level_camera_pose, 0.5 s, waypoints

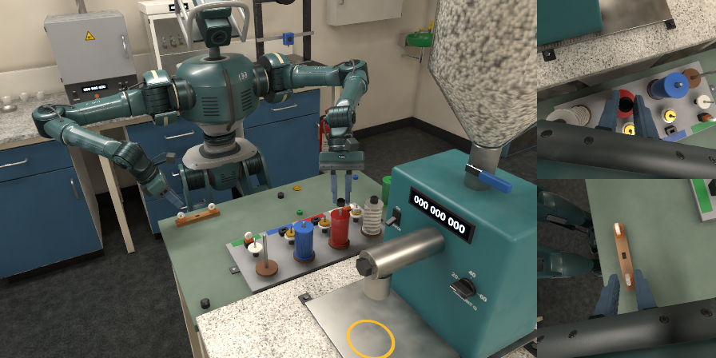R -312 619 972, 45 87 20, 41 0 -91, 22. L 160 539 825, -4 86 -50, -100 0 9, 21. Base. Camera 709, -3 50 87, 100 5 0
R422655493545587520541500409022 L540635456496586450400500509021 B500500500

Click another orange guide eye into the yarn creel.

R422659493545587520542499409022 L540637456496586450400500509000
